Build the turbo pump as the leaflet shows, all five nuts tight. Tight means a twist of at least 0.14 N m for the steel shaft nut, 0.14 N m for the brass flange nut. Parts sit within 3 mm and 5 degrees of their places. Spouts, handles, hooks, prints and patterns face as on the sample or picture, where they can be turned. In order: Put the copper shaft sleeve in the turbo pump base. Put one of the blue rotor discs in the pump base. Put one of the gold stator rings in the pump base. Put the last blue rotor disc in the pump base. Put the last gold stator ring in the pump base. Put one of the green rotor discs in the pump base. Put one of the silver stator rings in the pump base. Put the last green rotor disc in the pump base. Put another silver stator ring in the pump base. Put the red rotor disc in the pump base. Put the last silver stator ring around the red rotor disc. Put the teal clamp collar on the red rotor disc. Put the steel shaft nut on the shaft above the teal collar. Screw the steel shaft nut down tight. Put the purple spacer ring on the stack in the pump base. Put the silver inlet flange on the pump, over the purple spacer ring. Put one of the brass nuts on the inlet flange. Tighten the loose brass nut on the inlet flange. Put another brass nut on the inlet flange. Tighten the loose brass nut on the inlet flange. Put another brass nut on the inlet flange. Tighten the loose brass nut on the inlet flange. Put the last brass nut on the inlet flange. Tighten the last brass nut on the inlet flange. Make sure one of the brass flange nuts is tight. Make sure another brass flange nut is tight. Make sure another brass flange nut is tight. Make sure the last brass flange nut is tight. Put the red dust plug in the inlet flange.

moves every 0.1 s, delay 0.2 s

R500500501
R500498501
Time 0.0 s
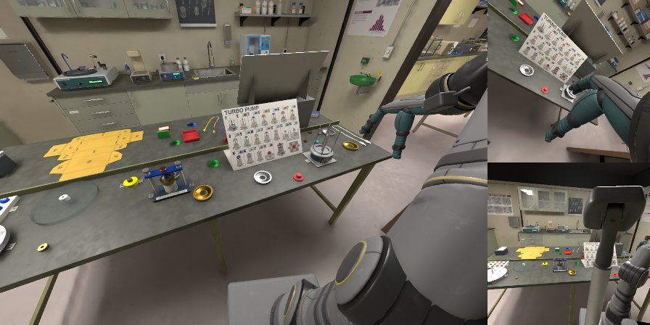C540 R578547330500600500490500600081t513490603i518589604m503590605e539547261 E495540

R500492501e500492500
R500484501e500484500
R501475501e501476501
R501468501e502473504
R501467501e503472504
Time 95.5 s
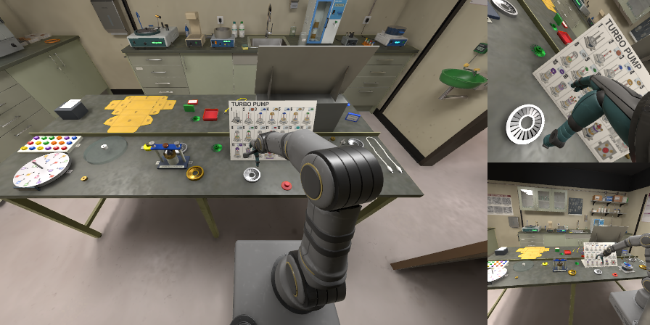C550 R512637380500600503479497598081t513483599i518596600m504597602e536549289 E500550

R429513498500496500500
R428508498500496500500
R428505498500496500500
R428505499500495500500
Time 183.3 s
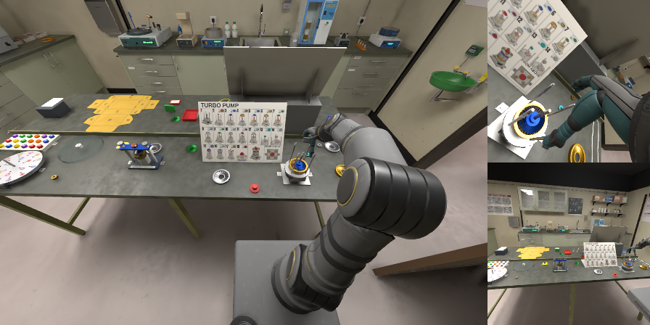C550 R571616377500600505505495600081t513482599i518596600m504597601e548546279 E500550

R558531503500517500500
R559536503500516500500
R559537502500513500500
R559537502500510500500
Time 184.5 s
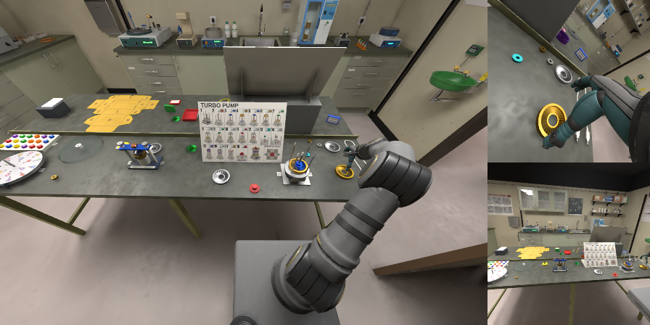C550 R626646379500600502530498595081t513482599i518596600m504597601e574564298 E500550

R506520501
hold
R500503500
hold
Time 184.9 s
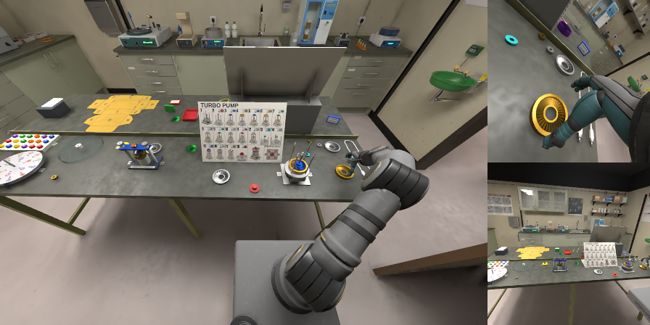C550 R632655380500600502528498596081t513482599i518596600m504597601e581572300 E500550

hold
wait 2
R500509501
R501518501
R501526501
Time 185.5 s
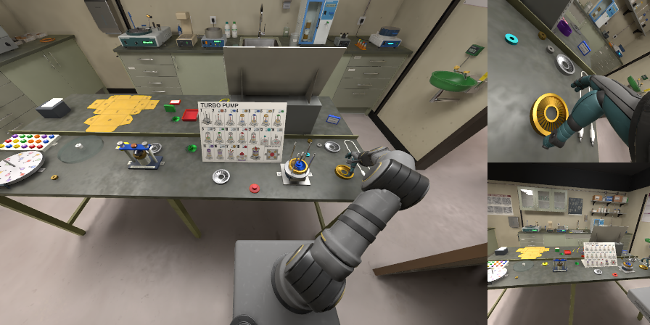C550 R632655380501600502528498596081t513482599i518596600m504597601e582572300 E500550

R501526501499501500500
R500523500
R501518500
hold
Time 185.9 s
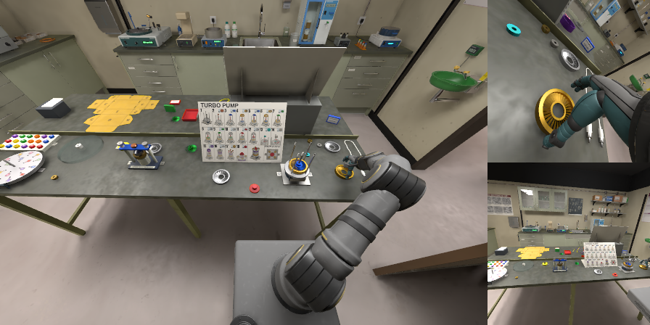C550 R632663380500600502529498596081t513482599i518596600m504597601e584576301 E500550

R500505500
hold
hold
hold
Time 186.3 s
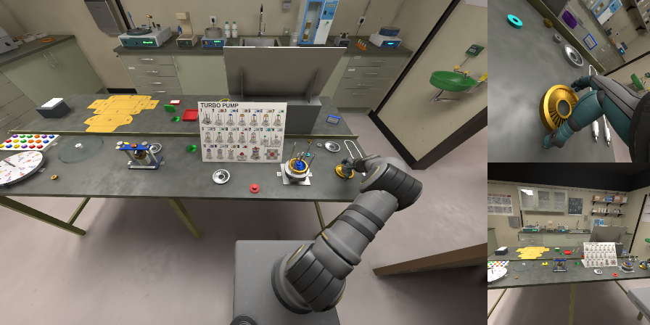C550 R632667380500600501529499596081t513482599i518596600m504597601e585579302 E500550

Rt500503502i500499501m500498502
Rt500509504i500494504m500492504
Rt500512505i500490505m500488504
Rt500512503i500487504m500488502
Rt500509502i500489502m500491501
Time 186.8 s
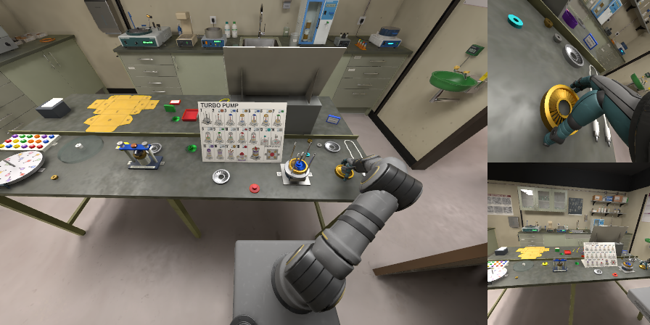C550 R632667380501600501529499596081t513487602i518594602m504592604e585579302 E500550

Rt500503501i500500501m500501501
Rt500511503i500497502m500500501
R500499500t500520504i499491503m500497501
Rt500519503i499488503m500494501
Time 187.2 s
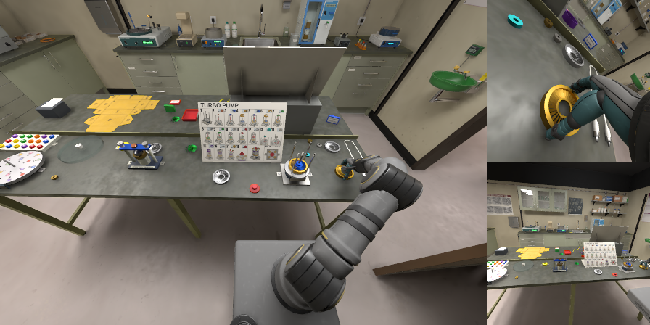C550 R632667380501600501529498596081t513491603i518587604m504587605e585579302 E500550

Rt500521503i499483503m500490500
hold
hold
Rt501523503i500486503
hold
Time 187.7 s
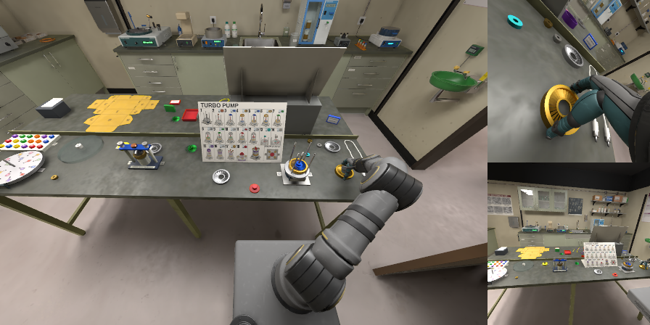C550 R632666380500600501529499596081t512492604i518587605m503586605e585578302 E500550

hold
R500488500
R499475500
R496457497501498500500
R490446492501496500500
R484440486501493500500
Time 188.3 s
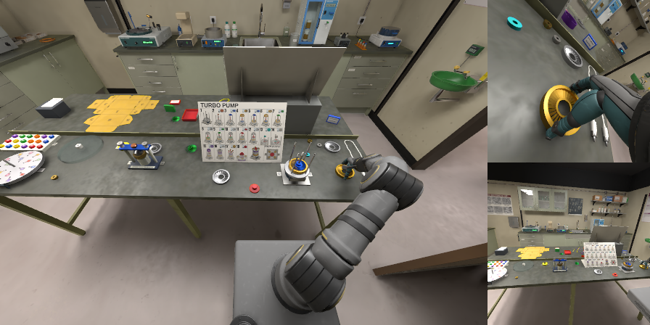C550 R632664380500600501529499596081t513492604i518586605m503586605e584577302 E500550

R480439482500491500500
R478440479500490500500
R476441478500490500500
R476441478500490500500
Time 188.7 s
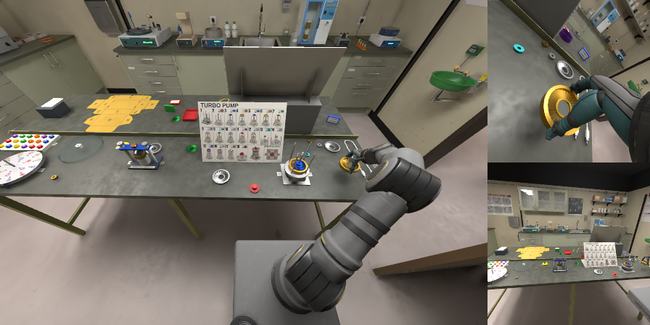C550 R628646376501600502523497597081t513492604i518586605m503586605e578566295 E500550

R476441478500490500500
R476442478499490500500
R477444479499490500500
R480452482499491501500
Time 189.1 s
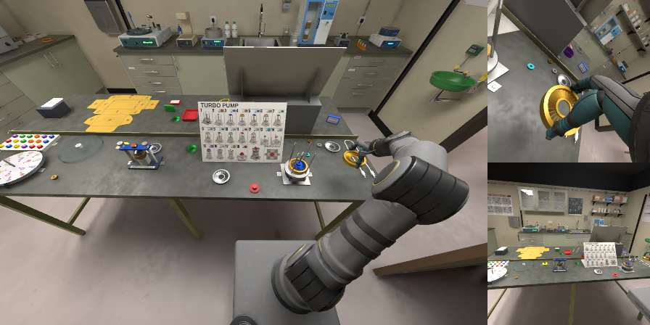C550 R620627369501600503512497599081t513492604i518586605m503586605e570555286 E500550

R485462486500493501500
R491477492
R495488496
R498496499500499500500
